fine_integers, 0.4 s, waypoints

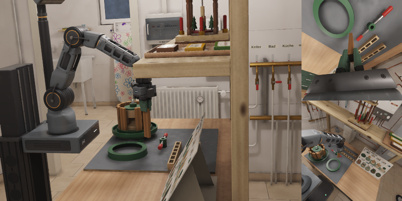R 495 -45 226, 1 0 -100, 61 80 1, 13. Base. Camera 875 -1728 657, -20 95 -22, 98 19 -6
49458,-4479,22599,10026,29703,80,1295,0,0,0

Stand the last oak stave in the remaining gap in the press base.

41603,5301,22049,3218,31194,89,695,0,2,3
